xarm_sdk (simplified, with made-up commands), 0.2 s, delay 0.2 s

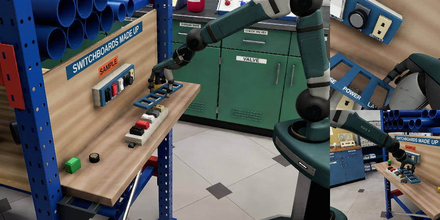R 485 -308 934, 18 13 -97, 57 -82 0, 34, tips 15 14 124, 15 83 126, 7 43 64. Base. Camera 909 936 1551, -30 -83 -47, -94 34 -1
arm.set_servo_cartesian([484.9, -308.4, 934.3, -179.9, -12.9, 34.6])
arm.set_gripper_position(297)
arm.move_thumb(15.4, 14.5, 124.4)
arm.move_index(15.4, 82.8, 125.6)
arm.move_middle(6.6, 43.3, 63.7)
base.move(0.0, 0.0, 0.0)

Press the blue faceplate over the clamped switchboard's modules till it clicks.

arm.set_servo_cartesian([545.6, -230.1, 934.7, -180.2, -13.1, 45.2])
arm.set_gripper_position(165)
arm.move_thumb(16.2, 27.8, 122.5)
arm.move_index(16.3, 69.7, 124.6)
arm.move_middle(6.6, 44.3, 63.0)
